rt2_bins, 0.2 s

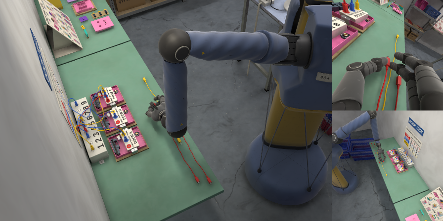R 138 -848 53, -75 -46 -48, -64 69 35, 9, tips 0 -11 172, 15 26 178, -15 14 178. Base. Camera 1211 -520 1375, -61 -15 -78, -14 99 -8

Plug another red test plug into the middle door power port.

0 129 125 139 128 107 113 255 128 128 128 128 128 128 128 128 128 128 128 128
